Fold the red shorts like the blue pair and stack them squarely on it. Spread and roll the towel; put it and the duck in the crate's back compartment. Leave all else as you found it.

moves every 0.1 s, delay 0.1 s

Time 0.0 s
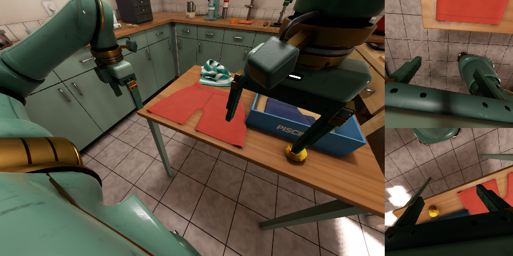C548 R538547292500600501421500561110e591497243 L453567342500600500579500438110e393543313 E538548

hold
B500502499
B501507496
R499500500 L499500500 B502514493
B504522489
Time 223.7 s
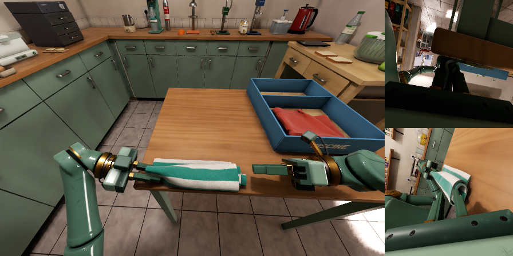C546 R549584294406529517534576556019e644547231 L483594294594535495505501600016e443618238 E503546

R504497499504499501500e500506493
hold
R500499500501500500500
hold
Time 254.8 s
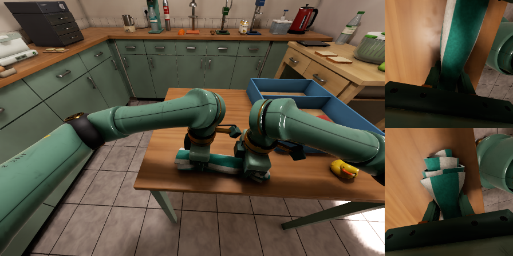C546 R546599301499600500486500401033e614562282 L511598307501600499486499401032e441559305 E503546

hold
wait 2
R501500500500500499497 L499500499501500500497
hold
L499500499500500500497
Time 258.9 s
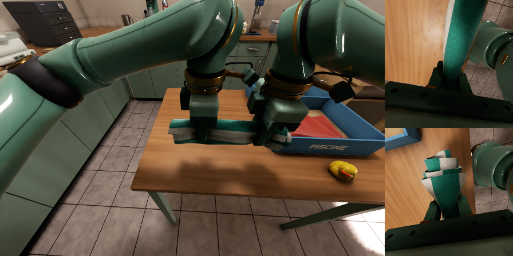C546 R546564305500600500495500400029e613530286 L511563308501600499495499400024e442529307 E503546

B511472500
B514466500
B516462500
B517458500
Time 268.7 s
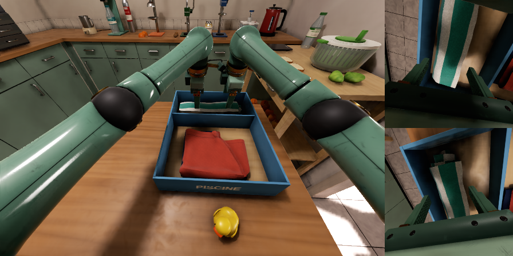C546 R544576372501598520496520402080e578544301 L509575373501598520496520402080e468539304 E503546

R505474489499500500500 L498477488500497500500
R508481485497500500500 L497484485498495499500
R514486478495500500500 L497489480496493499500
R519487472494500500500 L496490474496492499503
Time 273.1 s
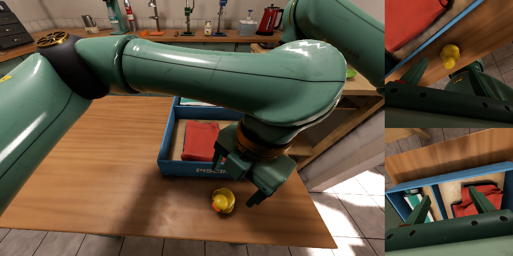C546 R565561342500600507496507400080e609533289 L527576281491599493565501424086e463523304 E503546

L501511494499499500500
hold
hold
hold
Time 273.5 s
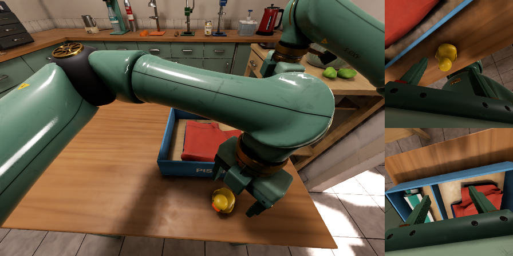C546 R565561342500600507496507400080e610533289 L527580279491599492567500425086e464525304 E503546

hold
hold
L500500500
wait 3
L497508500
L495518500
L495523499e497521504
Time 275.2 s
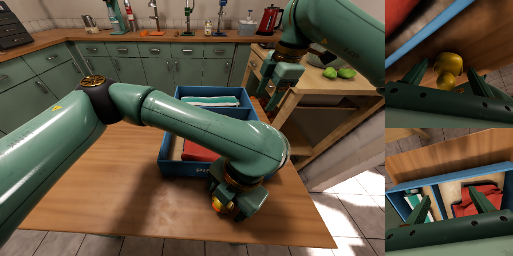C546 R565561342500600507496507400080e610533288 L525597279491599492567500426082e463537306 E503546

L500500499500500500497
hold
L500499500500500500497
L500499500
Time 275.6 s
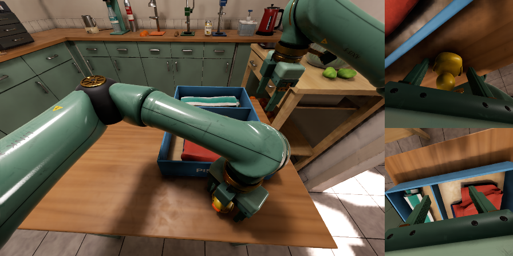C546 R565561342500600507496507400080e610533288 L525597278491599492567500426076e463537306 E503546

L500499500500500500497
hold
L500500499500500500497
hold
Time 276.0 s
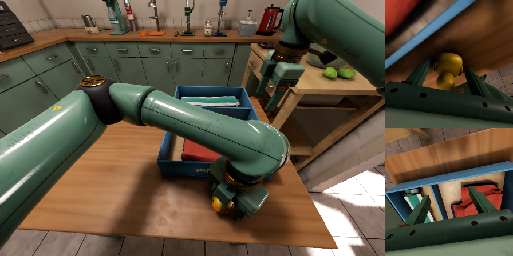C546 R565561342500600507496507400080e610533288 L525597279491599492567500426070e463537306 E503546

L500500499501500500497
hold
L500499500500500500497
hold
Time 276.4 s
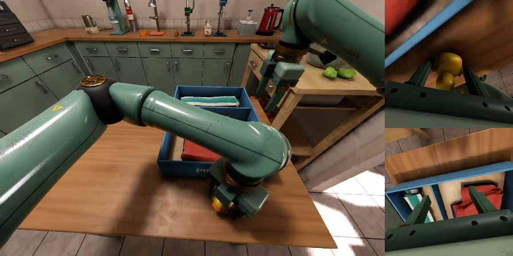C546 R565561342500600507496507400080e609533289 L525597279491599492567501426064e463537306 E503546

L500499499500500500497
hold
L500500499500500500497
hold
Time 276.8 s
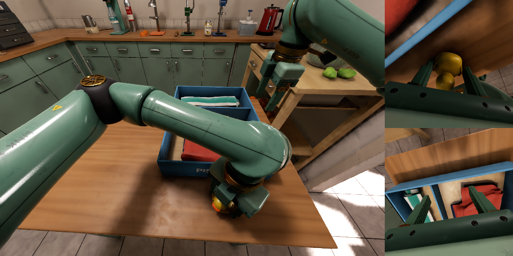C546 R565561342500600507496507400080e609533289 L525597278491599492567500426058e463537306 E503546

L499500500500500499497
hold
L500499499500500500497
hold
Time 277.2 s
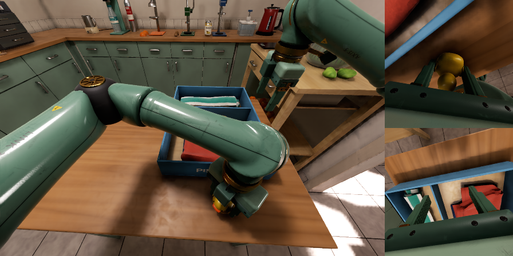C546 R565561342500600507496507400080e610533288 L525597278491599492567500426054e463537306 E503546

hold
hold
L499499500500500500497
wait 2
L500500499
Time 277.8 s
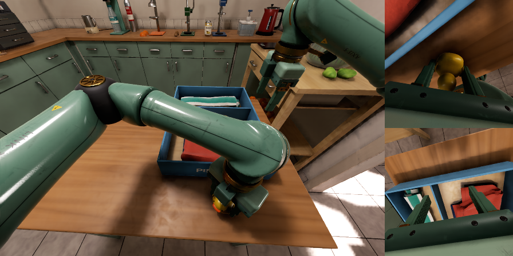C546 R565561342500600507496507400080e609533289 L525597279491599492567500426054e462537306 E503546

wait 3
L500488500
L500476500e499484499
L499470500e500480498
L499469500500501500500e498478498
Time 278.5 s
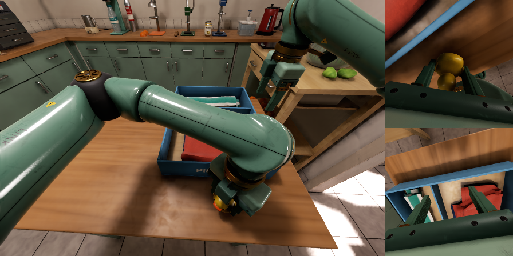C546 R565561343500600507496507400080e609533289 L525590279491599492567500426054e462532305 E503546

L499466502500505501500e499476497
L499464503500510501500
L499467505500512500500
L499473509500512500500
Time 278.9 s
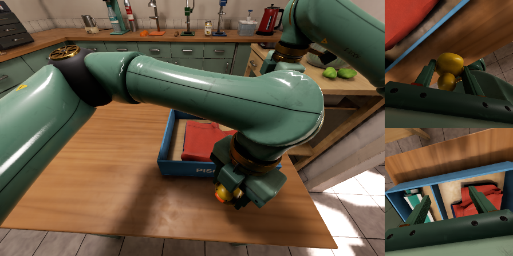C546 R565561342500600507496507400080e609533288 L525576280490599493560500420054e461522304 E503546

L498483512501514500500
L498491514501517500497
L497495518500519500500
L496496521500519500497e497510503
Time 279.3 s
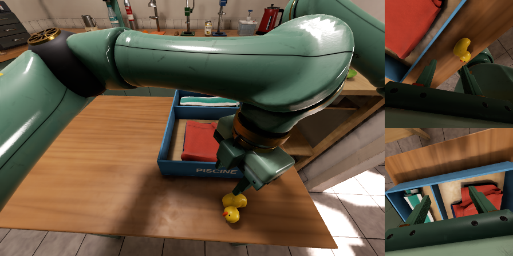C546 R565561342500600507496507400080e609533289 L524569285489599495540500408048e460521304 E503546

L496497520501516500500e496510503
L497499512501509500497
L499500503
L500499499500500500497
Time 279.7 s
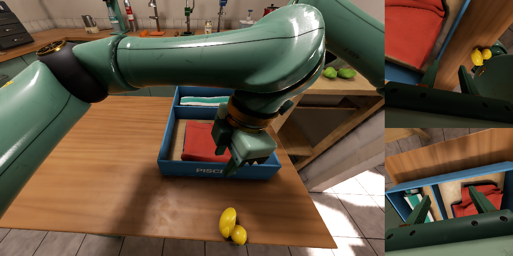C546 R565561342500600507496507400080e610533288 L522568292489599497523500403042e459524305 E503546

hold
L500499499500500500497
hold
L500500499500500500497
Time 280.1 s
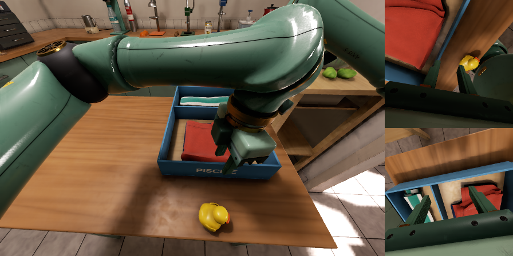C546 R565561343500600507496507400080e610533289 L522568291488599497523500403036e459524305 E503546

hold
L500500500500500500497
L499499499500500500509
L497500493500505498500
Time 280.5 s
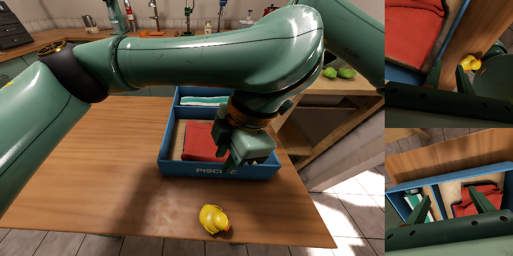C546 R565561343500600507496507400080e609533289 L522568292488599497523500403032e459524305 E503546

L495500485500512496511
L494501480500515495500
L494502480500516494512
L494503482500516494500
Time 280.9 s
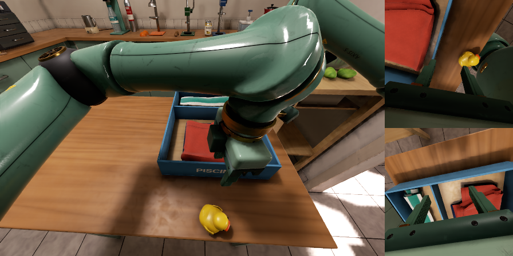C546 R565561343500600507496507400080e610533289 L521569285494600499506499400065e456528306 E503546

L494504483500516495512e496518503
L495504483500516495500e496520503
L496505484500516494500e497520502
L496506486499515495500e497520501
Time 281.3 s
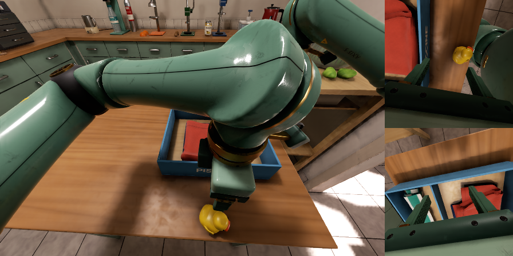C546 R565561342500600507496507400080e609533288 L518571278502600499482500402077e454536307 E503546

L496509487499514496503e497523501
L497512488499513496500
L497515488498513495500
L497517490498513495500
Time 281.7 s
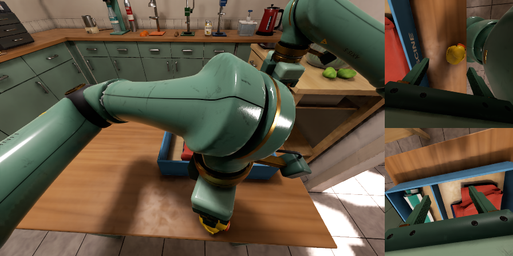C546 R565561343500600507496507400080e609533289 L517576273508600497462500408080e453547307 E503546

L497518491498513496500
L498512494499509497500
L500505497
L500500499500501500500
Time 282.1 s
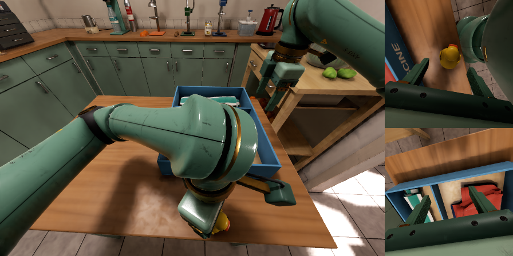C546 R565561343500600507496507400080e610533288 L516582270512599493448500415080e452556306 E503546

hold
hold
L501510499500500499500
L502520499499499498500e498528493
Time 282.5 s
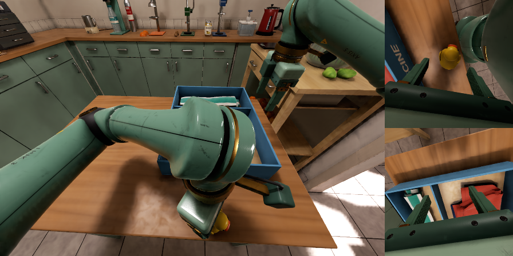C546 R565561343500600507496507400080e609533289 L516582270512599493447500415080e452557305 E503546

L502524499
L503521499499500498497
L503518498499500498500
L502516498499500498500
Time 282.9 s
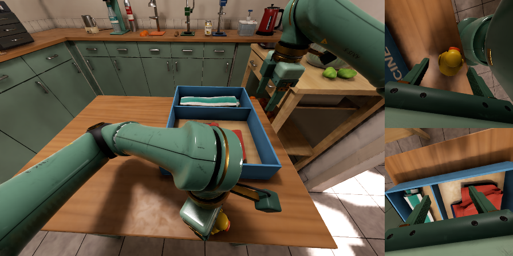C546 R565561342500600507496507400080e609533289 L517592270515598491448500415077e450569302 E503546

L502513497
L502510496500500499495
L501507496
L500504497e501508496
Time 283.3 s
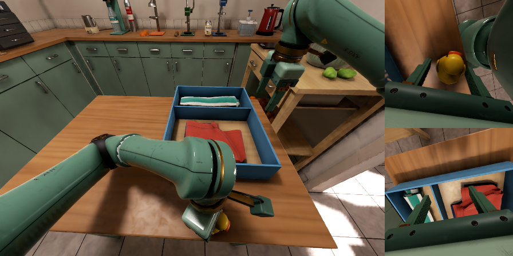C546 R565561342500600507496507400080e609533289 L518598269516598490447500415072e450575300 E503546

hold
L500500499
hold
L500500499500500500495
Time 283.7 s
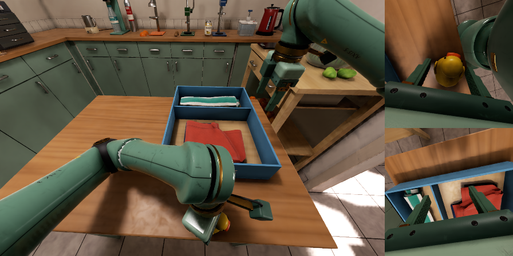C546 R565561342500600507496507400080e610533289 L518598268516598490447500415072e450576299 E503546

hold
L500499499500500500495
L500499500
hold
